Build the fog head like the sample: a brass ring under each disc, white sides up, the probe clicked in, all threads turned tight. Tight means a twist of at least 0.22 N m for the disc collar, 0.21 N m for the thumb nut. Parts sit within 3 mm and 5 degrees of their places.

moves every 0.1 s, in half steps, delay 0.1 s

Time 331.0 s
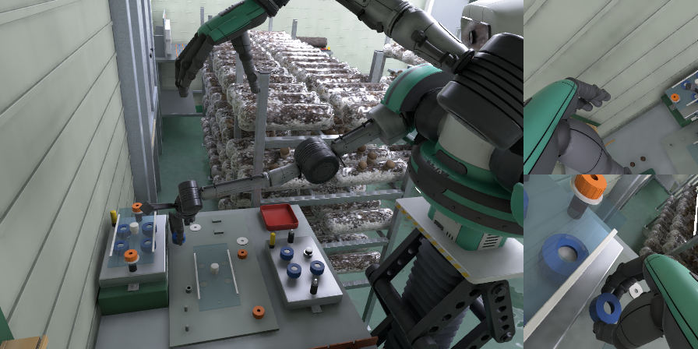C529 R450663452499600500461500592031t515523624i524569625m506569626r490541557l478541551e541594452 L485537396501600500597499522096t515512623i521394624m504394625r487393622l472396602e567518345

R502456500e499446496 L500456500e502454502
R500468500m499493497e495440493 L498470500e500462496
Re495460493 L498486500e499478496
hold
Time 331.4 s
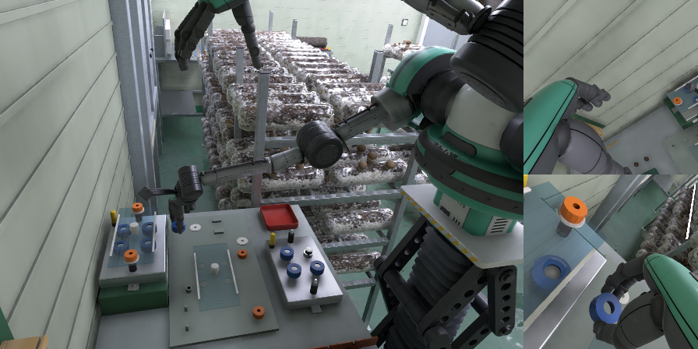C529 R451655452500600500461500592031t515523624i524569625m506569625r490543556l478541551e541583451 L486529396501600500597499522096t515512623i521394624m504394625r487393622l472396602e567510345

hold
hold
hold
R504490500500498500500
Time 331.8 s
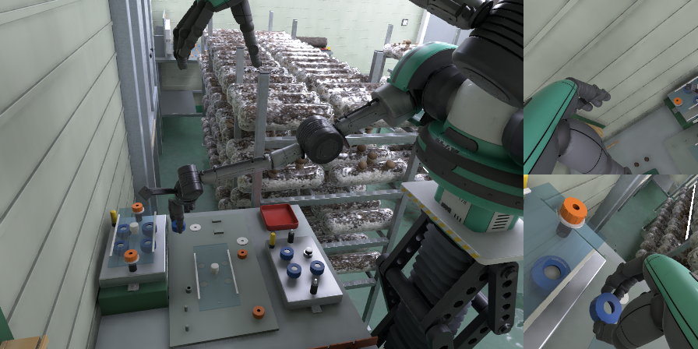C529 R451655452500600500461500592031t515523624i524569625m506569625r490543556l478541551e541584451 L485529396501600500597499522096t515512623i521394624m504394625r487393622l472396602e567510345

R514484500500496500500
R530482500500492500500
R551482498500486500500
R571484497500482500500e572588555
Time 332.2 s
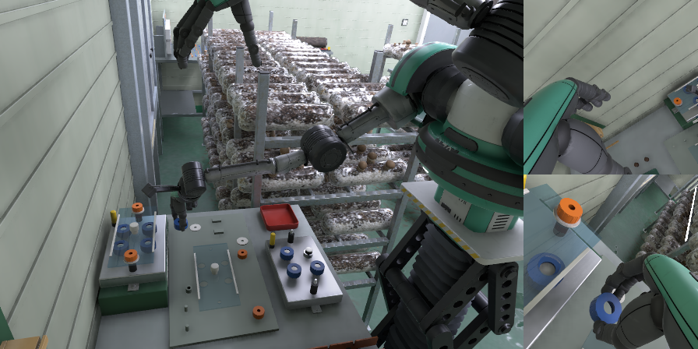C529 R456652452500600500456500590031t515523624i524569625m506569625r490543556l478541551e549597456 L485529396501600500597499522096t515512623i521394624m504394625r487393622l472396602e567510345

R591486495500478500500e578580570
R604492493500474498500e586570569
R608496491500472498500
R610500494500472498500
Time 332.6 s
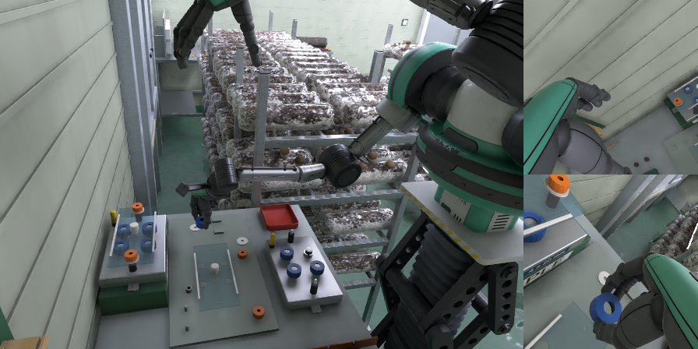C529 R473650451499600500443499582031t515523624i524569625m506569625r490543556l478541551e567612469 L485529396501600500597499522096t515512623i521394624m504394625r487393622l472396602e567510345

R610502494500474498500
R610504494500474498500
R610508494500474498500
R608510493500472498500e587508561
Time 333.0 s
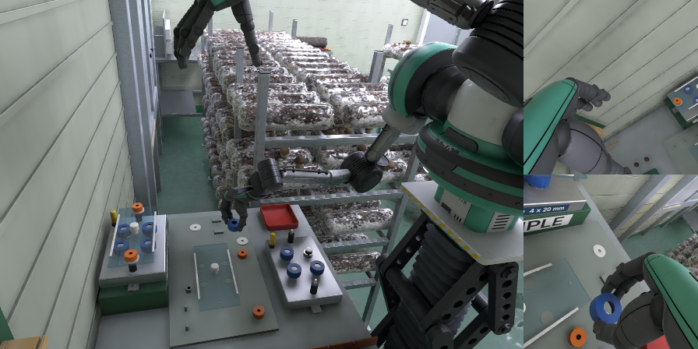C529 R499651449500600500427500568031t515523624i524569625m506569625r490543556l478541551e587619480 L485529396501600500597499522096t515512623i521394624m504394625r487393622l472396602e567510345

R608510493498472498500t500513497i499494498m501494498e585498563
R608512493498474500500e585490563
R608514493500474500500e583482561
R608516493500474498500e579474560
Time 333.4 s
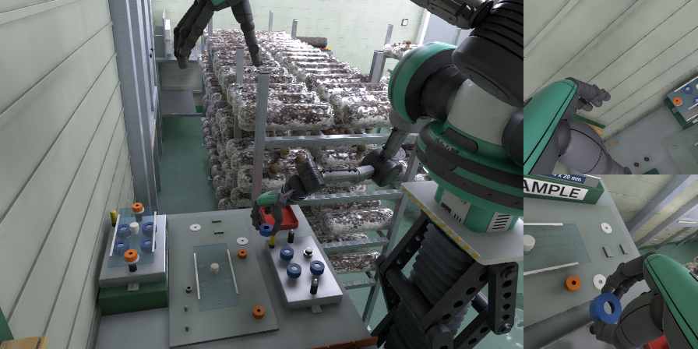C529 R521653448499600500415500553031t515523624i524569625m507569625r490543556l478541551e604617493 L485529396501600500597499522096t515512623i521394624m504394625r487393622l472396602e567510345

R604518493500474498500e573466560
R592522493500476498500e560464554
R575524495500480500500
R553524497500486500500
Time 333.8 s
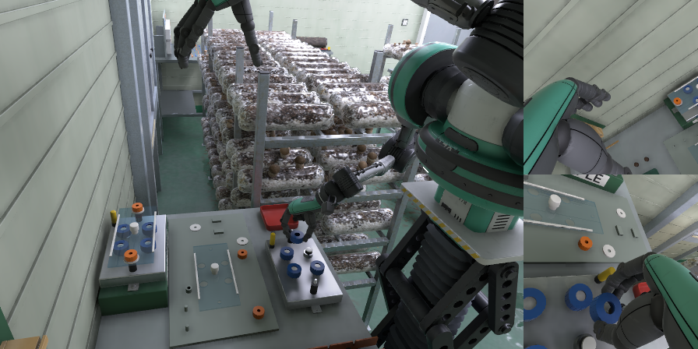C529 R539657447500600500408500539031t515523624i524569625m507569625r490543556l478541551e618610504 L486529396501600500597499522096t515512623i521394624m504394625r487393622l472396602e567510345

R532522498500490500500
R514514500500494498500
hold
R500500500
